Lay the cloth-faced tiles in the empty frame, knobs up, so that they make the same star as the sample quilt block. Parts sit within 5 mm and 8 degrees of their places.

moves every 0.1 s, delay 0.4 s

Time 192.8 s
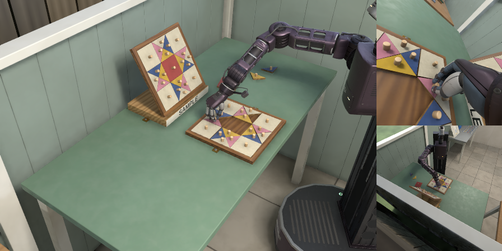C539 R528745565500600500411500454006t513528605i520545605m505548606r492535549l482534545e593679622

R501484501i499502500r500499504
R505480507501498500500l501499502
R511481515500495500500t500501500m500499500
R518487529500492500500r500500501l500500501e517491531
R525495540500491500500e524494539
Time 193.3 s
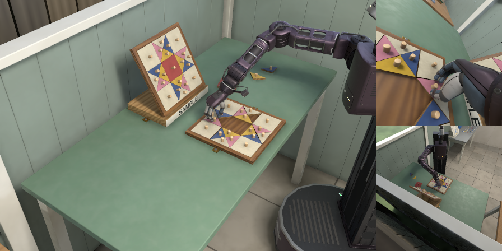C539 R528741566500600500411500454023t513521604i520556605m505557605r492534553l482533548e594677622

R528499545500490499500e529500542
R529500546500489499500l500500501e532502540
R529501546500489499500
R529501546500490500500
R528499545500490500500
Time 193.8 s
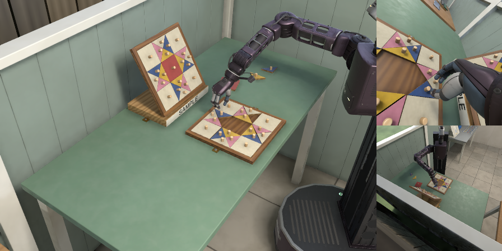C539 R536736579499600500417499444022t513522604i520556605m505556605r492534555l482533549e600673634

R529500546500489499500
R529500547500489499500
R529500547500490499500e536506520
R528500546501490499500e534503516
R529499546501489500500e533503514
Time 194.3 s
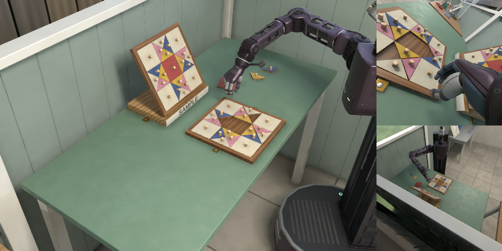C539 R552736606499600500431499428022t513522604i520556605m505556605r492534555l482532550e622677656

R528500545500489500500e530504511
R528500547500490499500
R528500547500490499500
R527500545500490499500
R526503542501489499500
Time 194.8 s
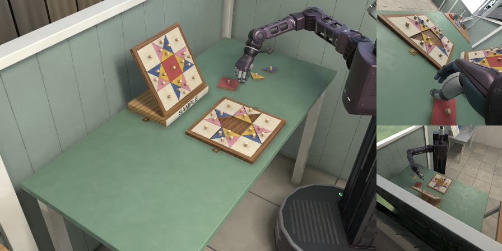C539 R566736631499600500445499416022t513522604i520556605m505556605r492534555l482532550e640680665

R522506535501490500500
R515510525501492500500
R509511515500494499500
R505509507500496499500
R502506502
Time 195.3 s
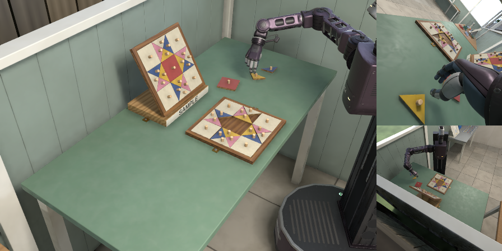C539 R579738653499600500462500408022t513522604i520556605m505556605r492534555l482532550e650681668

R500503499
hold
R500500499
hold
R500500499t500505500i500496500m500495500
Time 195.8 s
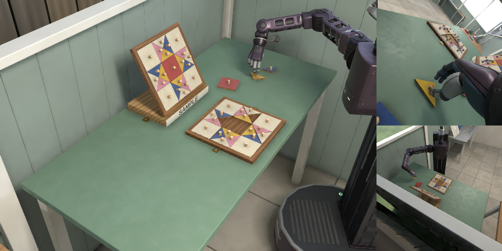C539 R582742658500600500467500406022t513522604i520556605m505556605r492534555l482532550e649682668

R500504499
R499509499i500496500m500495500
R499510499t500504500i500496500m500495500
R500509499t500504500i500496500m500495500
R501506499t500504500i500496500m500495500
R501503499t500504500i500496500m500495500
Rt500501500i500499500m500499500
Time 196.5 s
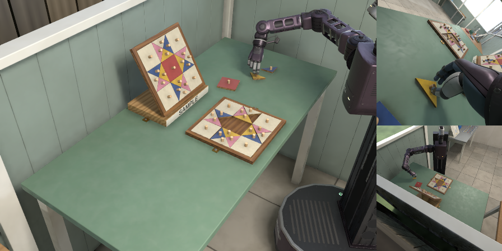C539 R581744658500600500467500406012t513527604i520552605m505551605r492534555l482532550e648683667

Rt500505498i499498499m500498498r500500499l500501499
R500496499t501507498r500500497l501500498
R500490498t501508498i499497499m500496499
R498481495500502500500l501500498
R495474489500506500500t500506498i500496499m500496499r500500498l500500498
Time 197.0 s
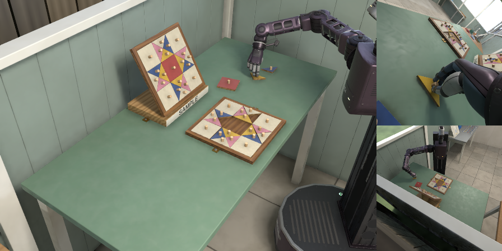C539 R581747658500600500467500406006t513529605i520549605m505547606r492534555l482533550e648684667

R491475478500511500500r500500498l500500498
R486479468500516500500
R481487461500518500500e500494501
R479495458500519500500e493495500
R479499456500519501500r500501499l500501499e489497499
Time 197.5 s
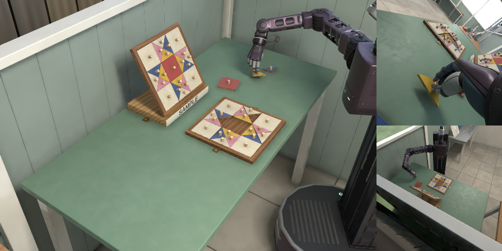C539 R579738653500600500459500409004t513530604i520549605m505546606r492534551l482533547e650681668

R479500456500519501500e485498497
R479499455500519500500e479497494
R479499455500519500500e475496493
R479500455500520501500e471493490
R479500455499520501500e468494488
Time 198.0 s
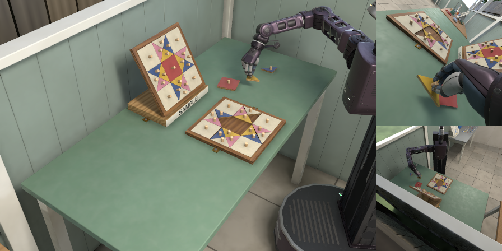C539 R569734632500600501431500427004t513530604i521549605m505546605r492535550l482533546e646679667

R479499455499519500500
R479499455500519500500
R479500455500520500500
R479499456500520501500
R479500456500520501500
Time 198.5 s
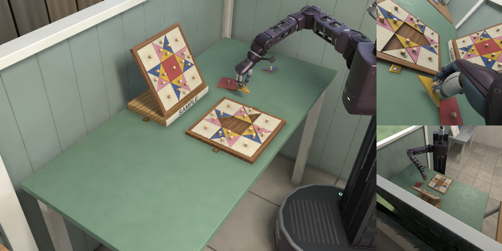C539 R558734609500600500411500454004t513530604i521549605m505546605r492535550l482534545e630677661

R479499456500520501500e460500463
R479500456500519501500e462499459
R479499456500519501500e464499454
R482502460500519500500e469500454
R486504467500519500500e475496456
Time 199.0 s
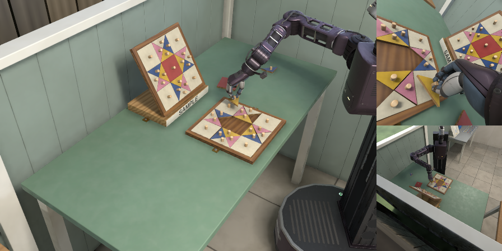C539 R547735587500600500401500488004t513530604i521549605m505546605r492535550l482534545e608677645

R491507478500515501500e483491465
R495510487500511501500e489491474
R498509494500506500500e494496485
R500506497e497496492
R501505499e499495496
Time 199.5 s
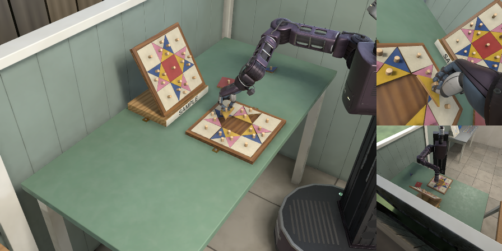C539 R538737569500600500402500520004t513530604i521549605m505546605r492535550l482534545e594675622

Re499497497
hold
Rt501506499i498495499
hold
hold
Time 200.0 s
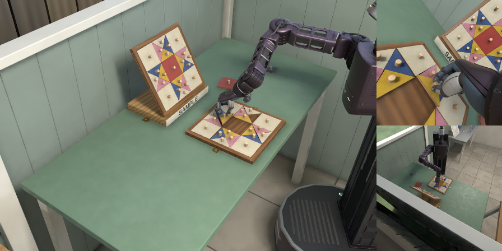C539 R538740567500600500403500525004t513530604i521549605m505546605r492535550l482534545e592673618

R502500500504500502500
R502501500507499503500
R502502498508499503500e496495487
R502503497507499503500
R502504497
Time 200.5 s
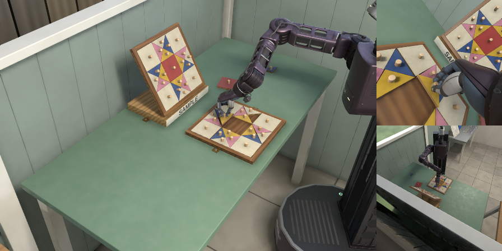C539 R538740568500600501403499525004t513530605i520548606m505545605r492535550l482534545e592673617

R501505498502500501500
R500503499
R499501498
R499501499498500499500t499506498m500498499
R500502500496500498500
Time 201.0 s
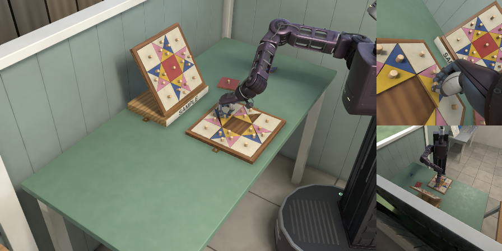C539 R538742567495599511403493523004t513530605i520548606m505545605r492535550l482534545e591672613

R500503501494500498500e502501507
R500504502493500498500
R500503503494500498500
R500503502
R500502501499500499500
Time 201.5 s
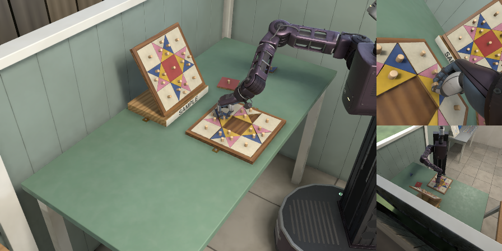C539 R538744567498600506403496524004t513530605i520548606m505545605r492535550l482534545e591673614

R501502500
hold
hold
Rt500503499i500498499m500499500
R501500499t501500500i500499500m500500501
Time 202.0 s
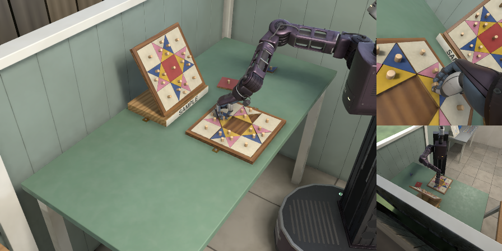C539 R537745568500600500403500524004t512530605i520548606m505545605r492535550l482534545e592674617

Rt500498500i500502500m500502500
Rt500496500i500504500m500505500
R501499499t500491499i499509499m500512499r500500501l500500501
R501496499t500493500r500499503l500499503
R501490499t500496500i500505500m500507500r500499504
R501484500500499501500i501501500m500502500r500499504l500499503
R505481507500496500500t500501500r500500502
R512481517500491500500i500499500r500500501
R520488531500486500500r500500501e522486541
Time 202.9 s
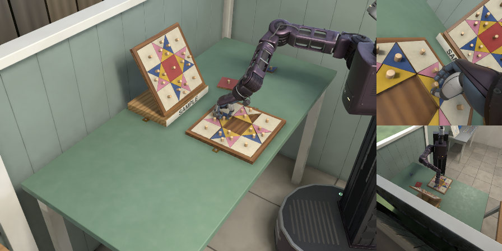C539 R537744568500600500403500524022t513521605i519557605m505556605r492534552l482533547e592674617

R527495542500483500500
R531499547500482500500l500500501
R532500548500482499500
R531500548500482499500e548498547
R531499548500481499500e554503545
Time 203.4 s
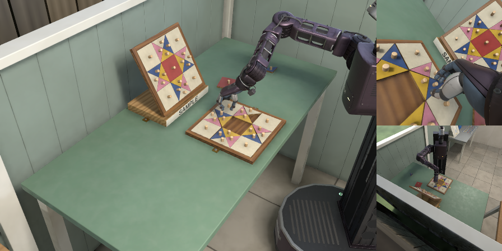C539 R543737578500600500400500509022t513522605i520557605m505557605r492533555l482532549e601668633

R531499547500482500500e557511540
R531500548500482500500e560516535
R530500547500482499500e558517527
R530500548501481499500e557517521
R530499549501481500500
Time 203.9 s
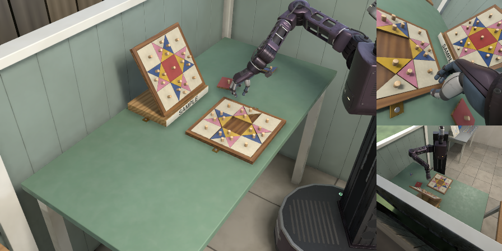C539 R559736603500600500403500476022t513522605i520557605m505557605r492533555l482532550e627670658

R531500548501482499500
R530500548500481499500
R530500548500481499500
R530499547500481499500
R531500548501481499500
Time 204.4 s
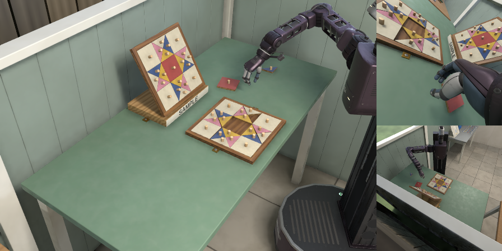C539 R574736629499600500415499447022t513522605i520557605m505557605r492533555l482532550e655678669

R530500548501481499500
R529500547501481499500
R527503543500481499500
R523506537500482499500
R516509527501484499500
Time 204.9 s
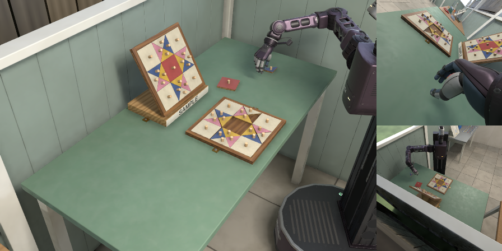C539 R590736654499600500437499422022t513522605i520557605m505557605r492533555l482532550e668682669

R510511516502488498500
R505510507501494498500
R501506502501498499500
R500503500
hold
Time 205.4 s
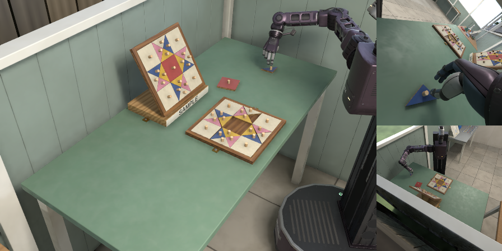C539 R601739673499600499464499407022t513522605i520557605m505557605r492533555l482532550e665682669

hold
hold
hold
hold
R499499498
hold
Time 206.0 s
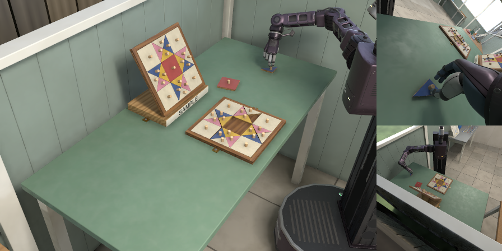C539 R602742675500600500467500406022t513522605i520557605m505557605r492533555l482532550e664681669

hold
R500500499
hold
Rt500505500i500495500m500496500
R500504499
R500509499t500505500i500495500m500496501
R500511499t500505500i500495500m500496500
R500509499t500505500i500495500m500495500
R500506499t500505500i500494500m500495500
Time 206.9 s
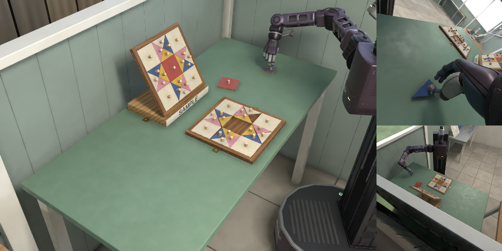C539 R602742675500600500467500406018t513524605i520554605m505555605r492533555l482532550e664681669

Rt500505500i500494500m500495500
R501502499t500503499i500498499m500499499
Rt500508497i499497498m500498498r500501498l501501498
R500496500r500500497
R500489499i499498499
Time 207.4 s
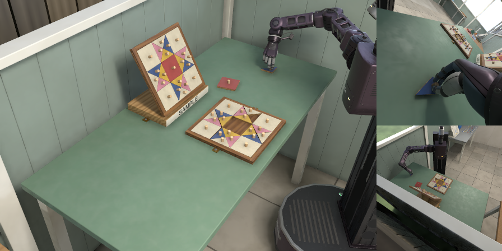C539 R602747675500600500467500406006t513530605i520548606m505549606r492533555l482532550e662682669

R499481496500502500500t501506498r500500498l500500498
R498475491500505500500
R495474484500511500500t501505498i499497499r500500498l500500498
R493479478500516500500
R491488473500519500500
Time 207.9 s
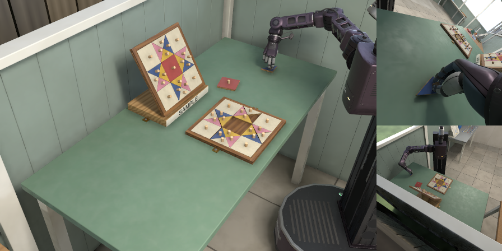C539 R602744675500600500466500406004t512531604i520547605m505550605r492534553l483533548e664682669

R490495470499520500500r499501499l500501499
R490499469499520500500
R490500468499520501500
R490499469500520501500
R490499469500519500500
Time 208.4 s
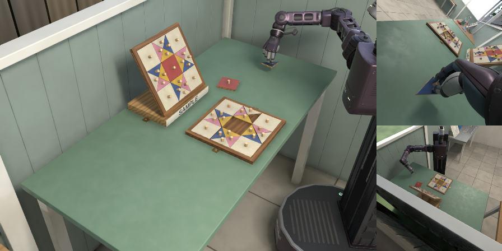C539 R599734665500600501444501417005t513531604i520547605m505549605r492534551l482533546e673683669

R490500469500519500500e501502499
R490500468500520500500
R489499468499520500500
R490500468499520500500
R490500469500520500500
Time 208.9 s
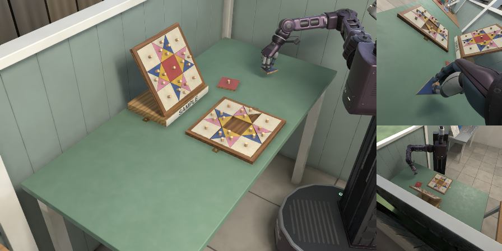C539 R594734649500600501419501441005t513531604i520547605m505549605r491534550l482534545e676683668

R490500468500520500500
R489500469500520500500
R489500469500520501500
R489499469500520501500
R490499469500520501500
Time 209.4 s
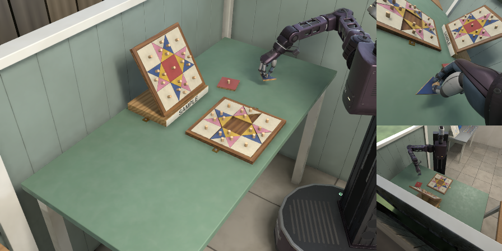C539 R589734633501600501404501473005t513531604i520547605m505549605r491534550l482534545e668681669

R489499468499520500500
R489500468499520500500
R489500468500520500500
R490500468500519500500
R490500467500520500500e434443456
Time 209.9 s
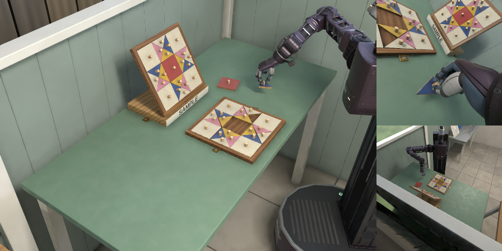C539 R583734617500600501400500508005t513531604i520547605m505549605r491534550l482534545e646679667

R490499470501520500500e440435445
R490498472501521500500e451450441
R491498470500521500500e460467441
R490499469500520500500e467476442
R490500468500519500500e474483445
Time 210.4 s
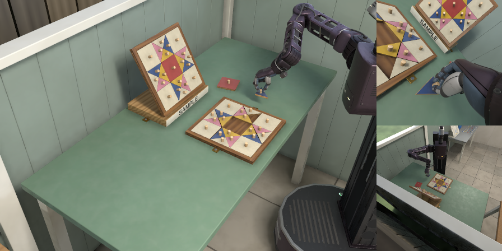C539 R578735601500600500409500542005t513531604i520547605m505549605r491534550l482534545e615662648

R490499468500519500500e479486444
R491499469500520500500e484487446
R493502472500519500500e489489449
R494505476500519500500e493492452
R495508484500516500500e496496462
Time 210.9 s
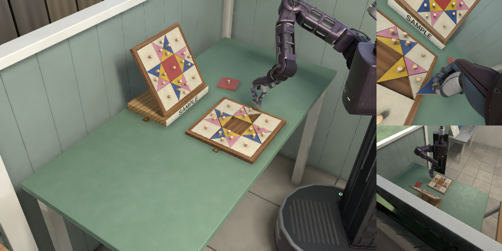C539 R573735586500600500430500571005t513531604i520547605m505549605r491534550l482534545e599649618

R497509490500511500500
R499509495500506500500
R500507498
R501504500
R501502500
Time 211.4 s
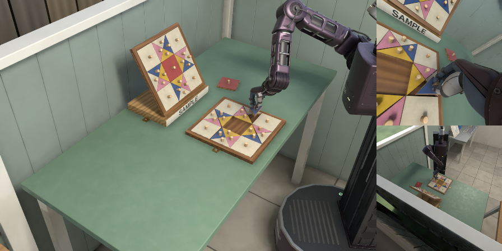C539 R569737574500600500456500590005t513531604i520547605m505549605r491534550l482534545e595647597

R501501499
hold
hold
hold
hold
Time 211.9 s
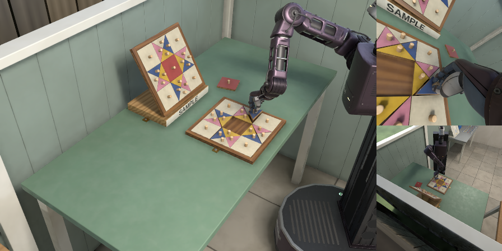C539 R569740574500600500459500591005t513531604i520547605m505549605r491534550l482534545e594649596

hold
R501500500t500504499i499496499m500496499r500501499
R502500500
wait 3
R500500501504499502500
R501501502508498503500
R502503500510499503500
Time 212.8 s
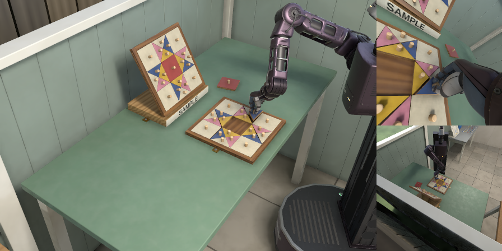C539 R569740574500600500459500591005t513530604i520547605m505549605r491535549l482534545e594649596

R502504498509500503500
R501504497505500502500
R501504498
R500503496
R499501494
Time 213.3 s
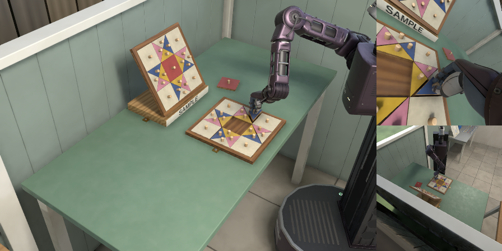C539 R569741574496599512458487590005t513530604i520547605m505549605r491535549l482534545e593650590

R499501495498500500500
R500502498496500499500
R500503501493500497500
R500504503491500496500
R501504503492500497500
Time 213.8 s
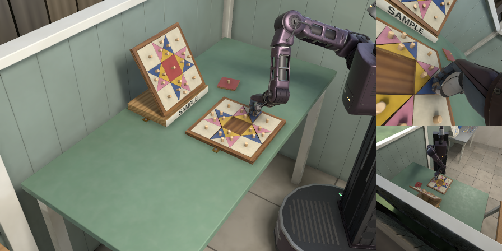C539 R569743573495599512458487590005t513530604i520547605m505549605r491535549l482534545e592652588

R501503502495500499500
hold
R501501500
R501501500
hold
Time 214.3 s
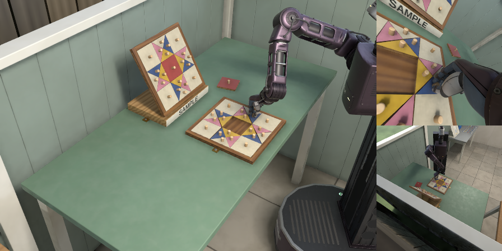C539 R569745573500600500458500591005t513530604i520547605m505548605r491535549l482534545e592653595

hold
Rt500503499i500499499m500499499
R501500499t500501500i500501500m500500501
Rt500498500i500502500m500502500
R501499500t500496500i500504500m500504500
R501498500t500492500i500510500m500508500r500500501l500500501
R501496499m500507500r500498503
R501490499t500496500i500506500l500500502
R500485501500499500500m500501500r500499503
R498481508500494500500
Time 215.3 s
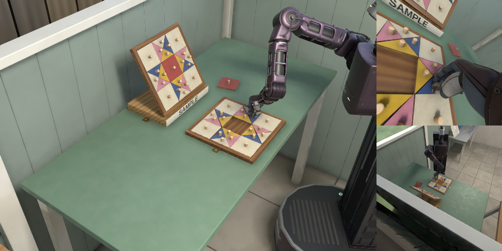C539 R569745574500600500458500591013t513526605i520551605m505552605r491535549l482534545e592652596

R495482517500490500500r500500502l500500501
R491488532500485500500r500500502l500500501
R487495544500482500500
R485499550500481500500
R485500550500482500500r500500501e520511561
